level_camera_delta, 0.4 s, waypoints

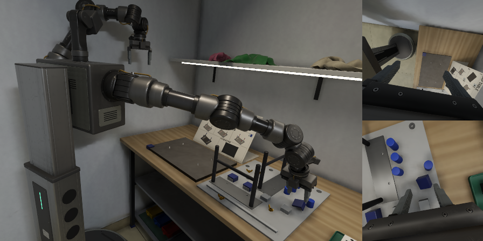R 500 498 732, 30 93 22, 59 0 -81, 55. L -241 45 1298, 0 100 0, 83 0 55, 110. Base. Camera 573, 2 29 96, 100 -6 0

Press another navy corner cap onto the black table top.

R500504499500500500500 L500500500 B500500500
